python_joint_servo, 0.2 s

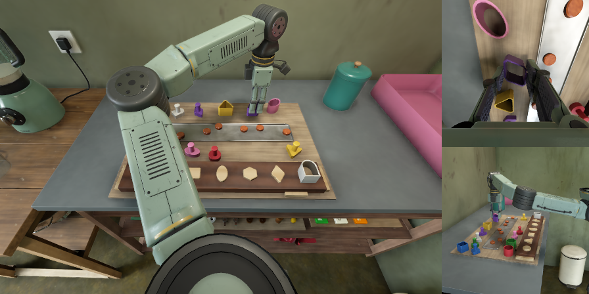R joints -31 102 83 85 78 98 34, 777 -117 884, 0 0 -100, -100 -3 0, 38. Torso joints 571. Base. Head 0 50. Camera 233 0 1297, 65 0 -76, 0 -100 0
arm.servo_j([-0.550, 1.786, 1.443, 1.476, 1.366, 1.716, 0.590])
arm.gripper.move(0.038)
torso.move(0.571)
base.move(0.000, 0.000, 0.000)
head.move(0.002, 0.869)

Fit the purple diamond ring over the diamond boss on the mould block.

arm.servo_j([-0.599, 1.821, 1.406, 1.598, 1.311, 1.723, 0.381])
arm.gripper.move(0.035)
